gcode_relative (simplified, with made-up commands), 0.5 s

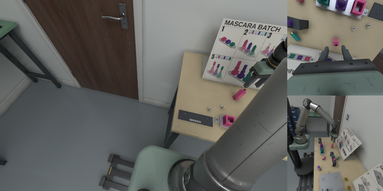R 475 -196 977, 0 0 -100, -34 94 0, 42. Base. Camera 0 169 1458, 51 14 -85, 27 -96 0

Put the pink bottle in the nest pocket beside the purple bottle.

G91 G1 X3.6 Y0.1 Z-9.8 A0.0 B0.3 C0.7 S42.5
